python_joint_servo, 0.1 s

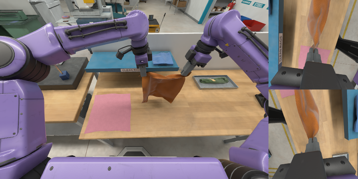R joints 103 59 103 97 -20 -136 6, 486 -264 319, -1 17 -99, 100 -1 -1, 3. L joints 126 13 76 81 -21 -97 5, 478 -47 321, 0 -18 -98, -100 -3 0, 4. Torso joints 766. Base. Head 0 52. Camera 125 0 635, 62 0 -79, 0 -100 0
right.servo_j([1.803, 1.024, 1.797, 1.696, -0.357, -2.375, 0.103])
right.gripper.move(0.003)
left.servo_j([2.192, 0.221, 1.323, 1.415, -0.367, -1.701, 0.092])
left.gripper.move(0.004)
torso.move(0.766)
base.move(0.000, 0.000, 0.000)
head.move(0.002, 0.907)

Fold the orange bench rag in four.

right.servo_j([1.829, 0.999, 1.792, 1.634, -0.314, -2.421, 0.069])
right.gripper.move(0.004)
left.servo_j([2.204, 0.195, 1.324, 1.353, -0.331, -1.745, 0.086])
left.gripper.move(0.005)
